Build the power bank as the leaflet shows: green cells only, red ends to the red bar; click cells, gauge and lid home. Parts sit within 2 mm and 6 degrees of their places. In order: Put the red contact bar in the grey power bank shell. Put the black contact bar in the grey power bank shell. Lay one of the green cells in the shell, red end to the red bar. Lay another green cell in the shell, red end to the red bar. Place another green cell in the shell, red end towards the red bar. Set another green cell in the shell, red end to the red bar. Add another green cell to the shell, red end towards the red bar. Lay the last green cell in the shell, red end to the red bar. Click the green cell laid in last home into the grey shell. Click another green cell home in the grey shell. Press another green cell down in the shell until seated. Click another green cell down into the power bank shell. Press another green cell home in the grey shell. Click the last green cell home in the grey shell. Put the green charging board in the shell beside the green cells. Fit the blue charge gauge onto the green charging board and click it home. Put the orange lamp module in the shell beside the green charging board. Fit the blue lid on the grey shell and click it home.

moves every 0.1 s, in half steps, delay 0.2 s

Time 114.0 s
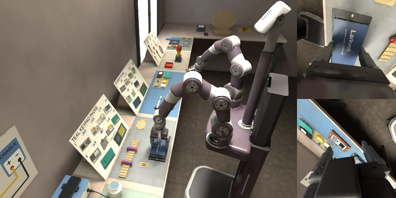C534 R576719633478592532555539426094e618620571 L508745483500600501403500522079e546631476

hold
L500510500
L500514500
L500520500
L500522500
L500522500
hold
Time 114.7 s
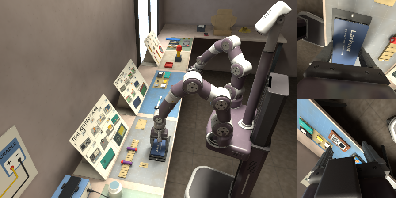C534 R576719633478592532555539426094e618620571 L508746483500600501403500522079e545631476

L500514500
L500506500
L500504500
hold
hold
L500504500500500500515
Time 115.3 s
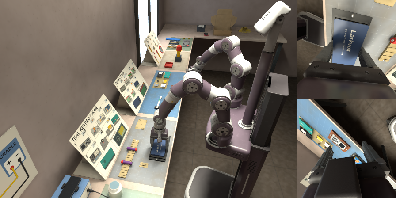C534 R576719633478592532555539426094e618620571 L508746483500600501403500522079e546631476

hold
hold
hold
L503494499
L500478494500498500500
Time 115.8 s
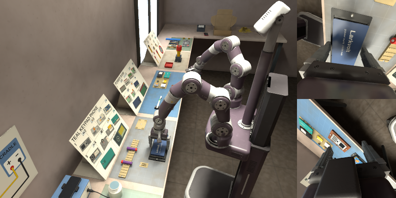C534 R575719633478592532555539426094e618620571 L507746483500600501403500523094e546631476

L495460484501496504500
L481450459500490513500
L471450432500484519500
L467452417501478523500
L465452412499476525500
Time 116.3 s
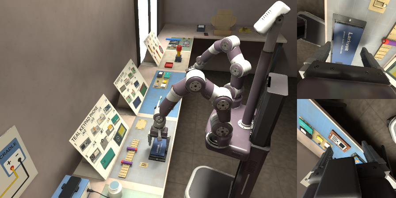C534 R576719633478592532555539426094e618620571 L505738477494600502402494517094e552626471

L468448408496476526500
L471444410494478525500
L478442416493480523500
L482444421493480521500
L485456439495484517500
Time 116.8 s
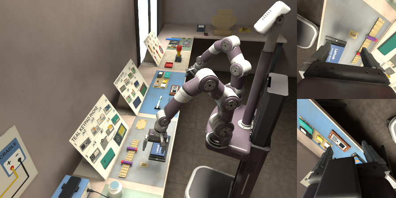C534 R576719633478592532555539426094e618620571 L496724454472596497404472498094e563620464

L490468457494488513500
L496484478
L500494492
hold
hold
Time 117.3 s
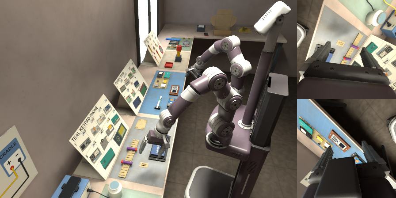C534 R576719633478592532555539426094e618620571 L493716443462592490408461489094e567619462

hold
hold
hold
hold
hold
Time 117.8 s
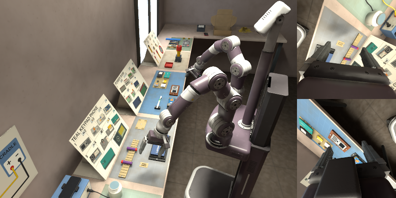C534 R576719633478592532555539426094e618620571 L493716443462592490408461489094e567619462

hold
hold
hold
hold
hold
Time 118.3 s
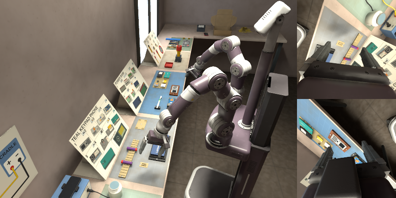C534 R576719633478592532555539426094e618620571 L493716443462592490408461489094e567619462

done
